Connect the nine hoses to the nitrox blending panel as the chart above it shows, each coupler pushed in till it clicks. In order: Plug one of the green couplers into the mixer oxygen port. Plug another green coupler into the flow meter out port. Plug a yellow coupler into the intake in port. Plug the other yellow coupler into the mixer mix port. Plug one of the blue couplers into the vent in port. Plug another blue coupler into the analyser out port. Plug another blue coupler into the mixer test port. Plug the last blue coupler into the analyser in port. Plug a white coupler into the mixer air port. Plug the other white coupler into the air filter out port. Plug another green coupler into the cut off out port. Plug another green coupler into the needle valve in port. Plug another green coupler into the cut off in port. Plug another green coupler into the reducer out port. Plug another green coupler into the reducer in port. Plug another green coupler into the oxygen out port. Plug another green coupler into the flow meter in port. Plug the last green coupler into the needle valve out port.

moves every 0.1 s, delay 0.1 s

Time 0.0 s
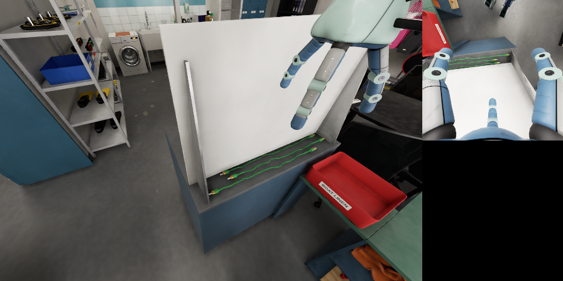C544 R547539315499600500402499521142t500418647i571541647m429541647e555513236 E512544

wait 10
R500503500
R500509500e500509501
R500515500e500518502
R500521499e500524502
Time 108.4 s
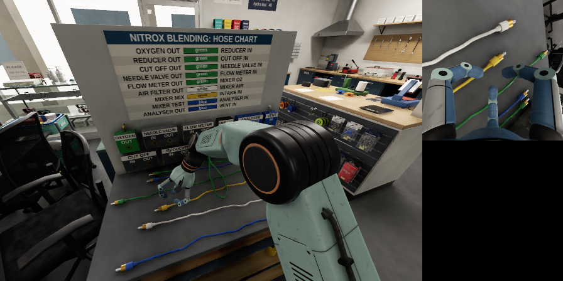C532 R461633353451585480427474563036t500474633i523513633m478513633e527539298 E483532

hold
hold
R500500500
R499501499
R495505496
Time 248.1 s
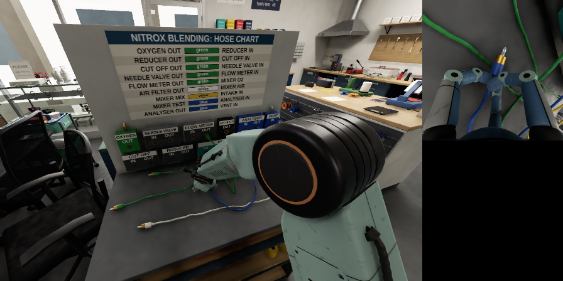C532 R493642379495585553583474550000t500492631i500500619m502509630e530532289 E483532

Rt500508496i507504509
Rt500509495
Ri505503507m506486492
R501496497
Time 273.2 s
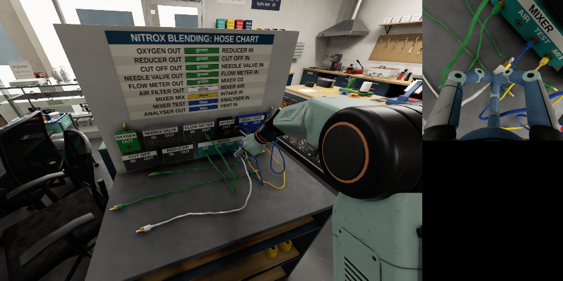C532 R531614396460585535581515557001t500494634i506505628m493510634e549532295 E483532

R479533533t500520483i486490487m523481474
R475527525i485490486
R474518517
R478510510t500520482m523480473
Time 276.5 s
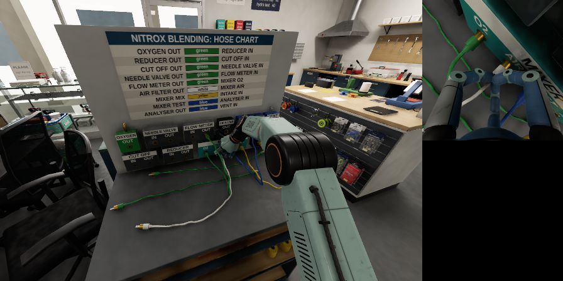C532 R513628421458584534579515560001t500494634i505505628m493510635e544552316 E483532

R500500500t500504493i498497496m509491487
R500500499t500488498i512505503m492501496
R501500498t500484498i516508504m485505498
R501499495t500480501i516509506m484506500
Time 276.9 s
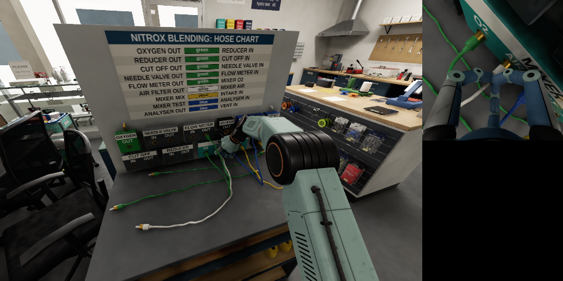C532 R513628420458584534579515560004t500491632i507504627m492509632e544551315 E483532

R501499496t500489501i514508504m489503501
R502499496t500496500i510505502m496500500
R504497494m499499500
R506493492t500501500i501500501
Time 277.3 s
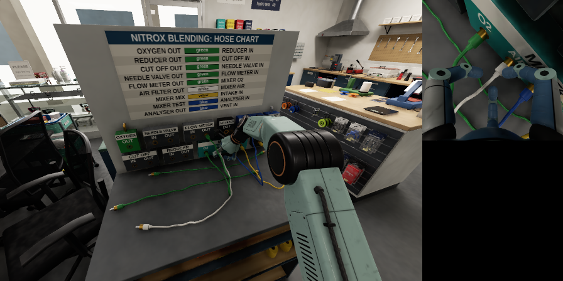C532 R514627418458584535579515560039t500473633i525515633m477513632e545549313 E483532

R507489491i497498500
R510485490i496498499
R511481490
R511480490
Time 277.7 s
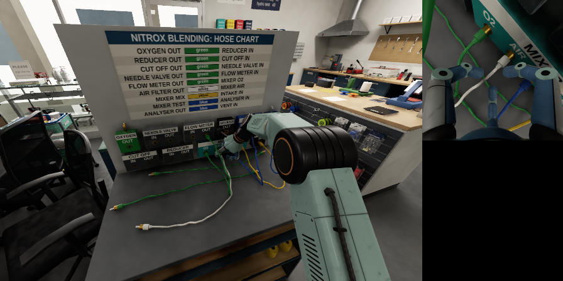C532 R517623414458584535579515560037t500474633i524514633m477513632e546545310 E483532

R511479489
R510476482500498499500
R508474472500495499500
R502479460501491498500
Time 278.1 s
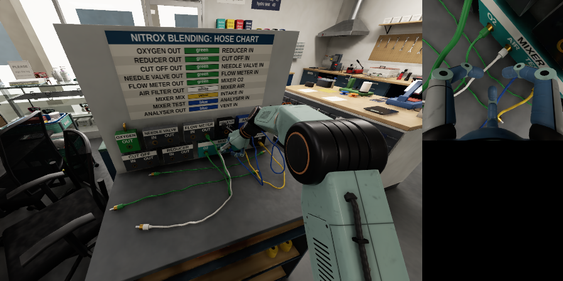C532 R521613408458584534578514561036t500474633i523513632m477513632e547538303 E483532

R495486452502487497500
R488493448502483496500
R484497448502481495500
R479499450503479495500
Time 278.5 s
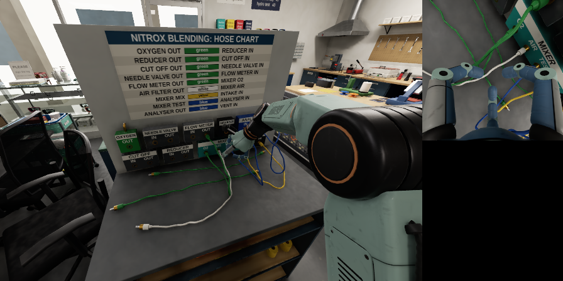C532 R520607389456585530567509574036t500474633i523513632m477513632e547528288 E483532

R473499453504478496500
R466500459505477496500
R460500463505476496500
R455500468505475497500
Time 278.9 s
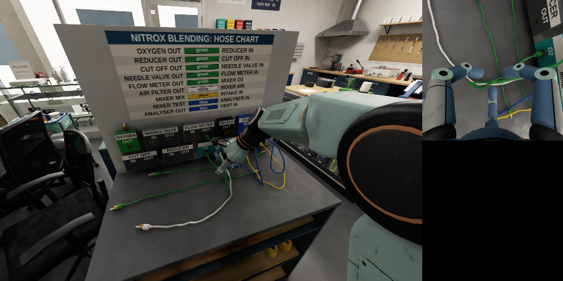C532 R506607367453586520536498593036t500474633i523513632m477513632e545521273 E483532

R453500473506475498500
R452502476506476499500
R452504476506477499500
R453509474506477500500
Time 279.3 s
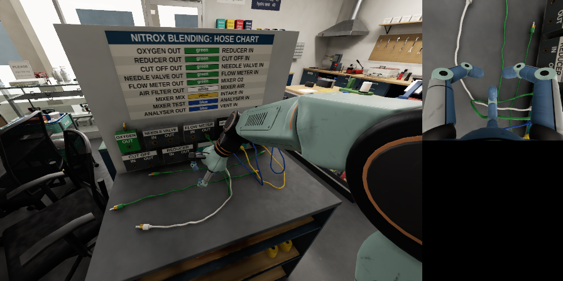C532 R486607355451587511501488599036t500474633i523513632m477513632e542521272 E483532

R456514471506478501500
R461520469506480501500
R465525468505481502500
R467529469504483502500
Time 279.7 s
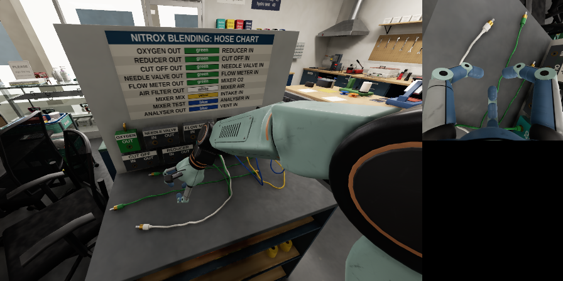C532 R470613343449586504473480594036t500474633i523513632m477513632e540522272 E483532

R469533472504486502500
R473532481502490502500
R479529490501494501500
R485522497
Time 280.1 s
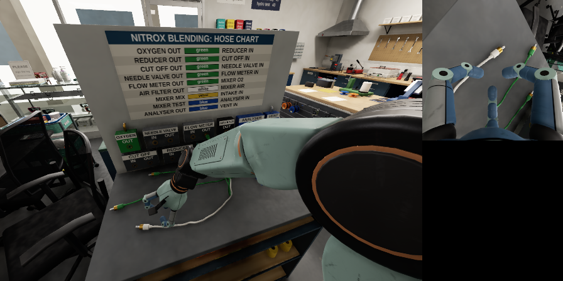C532 R456626332447585498455474585036t500474633i523513632m477513632e534524277 E483532

R490515499
R495508500
hold
hold
